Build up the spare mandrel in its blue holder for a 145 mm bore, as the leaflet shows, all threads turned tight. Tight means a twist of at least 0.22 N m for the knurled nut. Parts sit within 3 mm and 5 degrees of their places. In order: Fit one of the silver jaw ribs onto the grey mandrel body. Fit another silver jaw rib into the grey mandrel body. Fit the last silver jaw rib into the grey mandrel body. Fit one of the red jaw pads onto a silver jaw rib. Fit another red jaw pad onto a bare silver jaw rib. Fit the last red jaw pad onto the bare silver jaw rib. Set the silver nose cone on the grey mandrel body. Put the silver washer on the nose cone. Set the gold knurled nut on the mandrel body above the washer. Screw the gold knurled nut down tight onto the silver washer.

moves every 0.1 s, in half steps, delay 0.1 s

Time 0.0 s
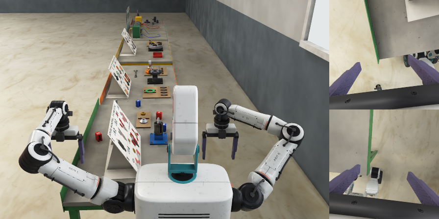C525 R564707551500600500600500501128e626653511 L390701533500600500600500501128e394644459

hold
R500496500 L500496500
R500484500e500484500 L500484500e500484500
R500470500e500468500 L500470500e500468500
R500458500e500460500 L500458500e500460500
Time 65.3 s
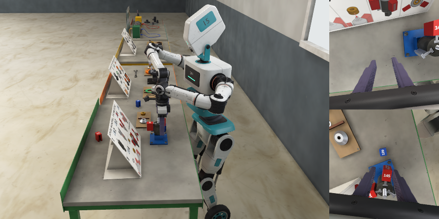C525 R496711682500600499589500454057e478629752 L495714625500600500496500600043e565656595

R489518606 L492500523
R489522606498502501500 L498500508
R489522606e491500602
R489522606500502500500e500502605
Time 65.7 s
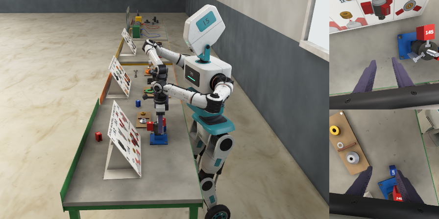C525 R493714705499600496588499452063e473627774 L494714630500600500496500600043e560656596

R489522601501502502500
R491520589
R494516569 L500500500
R495510546500500500500
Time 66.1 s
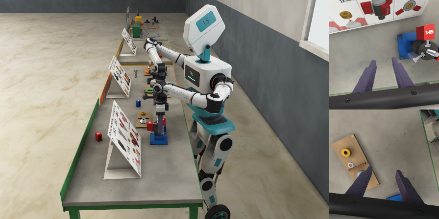C525 R491718726498600496587500451063e473629796 L494714630500600500496500600043e561656596

R495504525
R499502510
hold
R500500500
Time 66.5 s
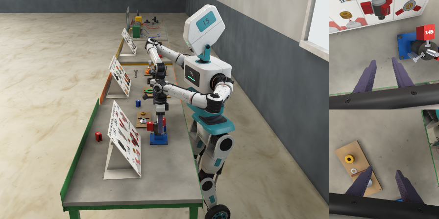C525 R491719731498600495588500452063e475632804 L494714630500600500496500600043e561656596

hold
B499500502
R500500500 B497500508
B494500518
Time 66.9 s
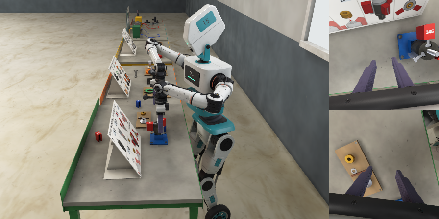C525 R491719731498600495588500452063e475631804 L495714629500600500495500600043e561656596

B491500529
R502500499 B488499539
L502500499 B484499548
L502500499 B482499556
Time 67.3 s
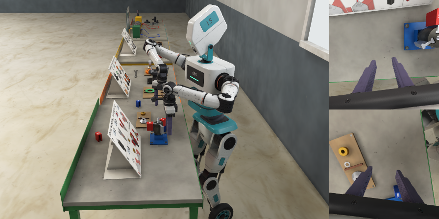C525 R495720724498600495592500461063e472631797 L509714624500600500486500599043e575656597

R502498499 B480499563
L502500499 B478499569
B476499573
B475498576
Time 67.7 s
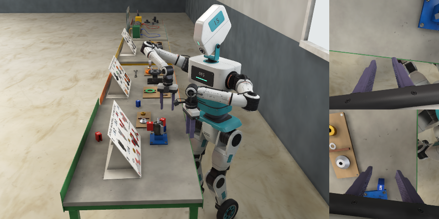C525 R506719712499600495598500480063e469631779 L540714616500600500466500594043e609656603

R500500500 B475498578
B475498578
L500500500 B476498576
B477498572
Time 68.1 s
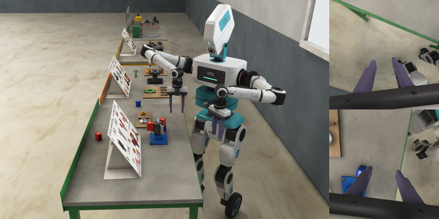C525 R522719701500600495600500504063e470631758 L578714616499600500445499583043e648656619

B478499568
B480499562
B482499555
B485499547
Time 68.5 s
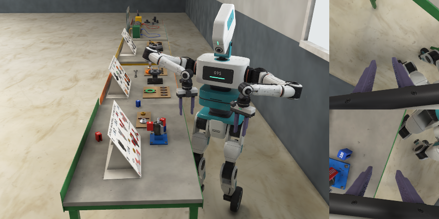C525 R537719695501600495597500524063e475631739 L609714623499600500429499570043e678656641

B488500537
L497500499 B491500527
R498500501 B495500517
L497500499 B499500508
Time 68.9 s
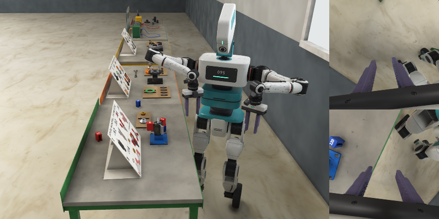C525 R546719693502600495594500534063e480631729 L624714629499600500422499563043e693656657

B507500506
B518500513
B532501523
B544501531
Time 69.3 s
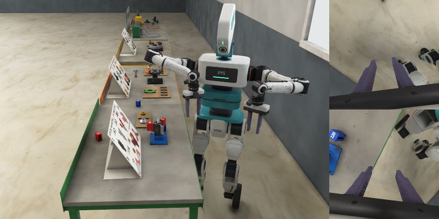C525 R546719687502600495593500537063e479631723 L626713625500600500420500560043e694656656

B552502537
R501502497 B558502542
B561502544
B560502544
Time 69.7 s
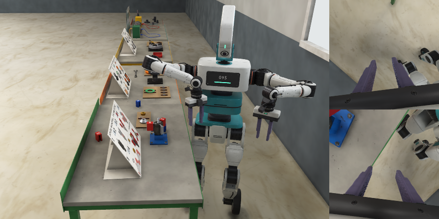C525 R549719657503600496588500548063e478631688 L636714606500600500413500550043e699656646

B557503541
B551502537
B542501530
B530501522
